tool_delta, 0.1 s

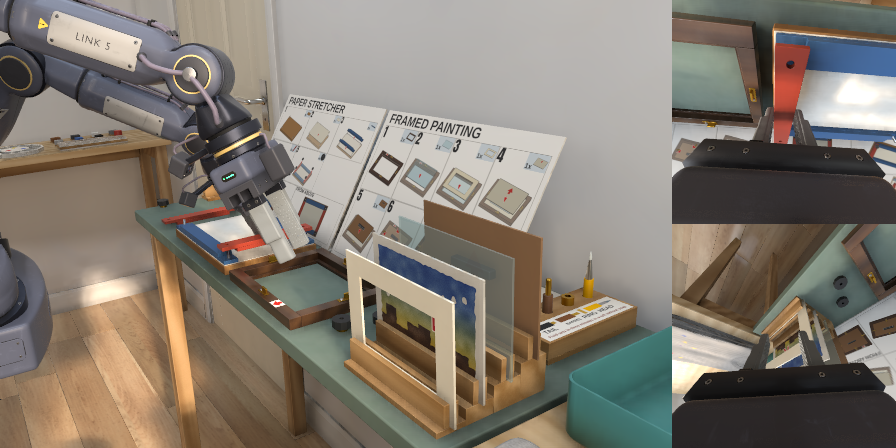R -68 257 729, 41 91 -11, 27 0 96, 42. L -158 381 1151, 36 91 22, -51 0 86, 27. Base. Camera 440, -2 31 95, 100 5 0

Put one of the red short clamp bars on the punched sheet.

R500500500500500500500 L502498505500500500473 B500500500
